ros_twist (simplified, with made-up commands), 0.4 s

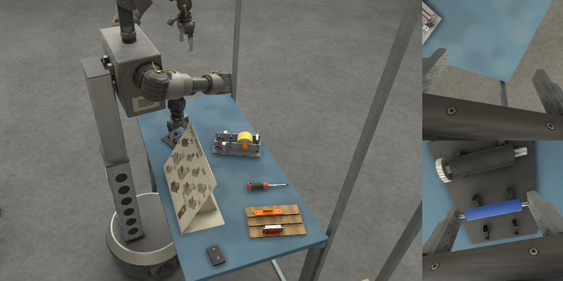R 233 -26 898, 0 0 -100, -96 -30 0, 85. L 361 140 1333, 0 0 -100, 0 100 0, 110. Base. Camera -248 -1452 2124, 33 69 -64, 91 -42 0

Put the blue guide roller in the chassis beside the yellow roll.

right_twist: {linear: {x: 0.126, y: -0.085, z: 0.121}, angular: {x: 0.00, y: 0.00, z: 0.33}}
right_gripper: {position: 0.073}
left_twist: {linear: {x: 0.000, y: 0.000, z: 0.000}, angular: {x: 0.00, y: 0.00, z: 0.00}}
left_gripper: {position: 0.110}
cmd_vel: {linear: {x: 0.000, y: 0.000}, angular: {z: 0.000}}
